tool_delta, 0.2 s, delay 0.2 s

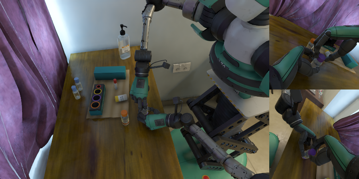R 3 664 549, 1 100 2, -20 2 -98, 20, tips 15 28 124, 24 63 125, 6 62 124, -10 43 56, -22 42 51. L 5 709 544, -39 43 82, 90 -1 43, 27, tips 15 -23 125, 23 -65 125, 6 -65 125, -10 -43 56, -22 -42 51. Base. Camera 1508, -4 72 70, 100 6 0

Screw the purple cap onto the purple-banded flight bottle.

R499500503499500573486t503524492i497487495m500491496r499500500l500500500 L500500501500500500485t502470491i498517494m499513495r500500500l500500500 B500500500
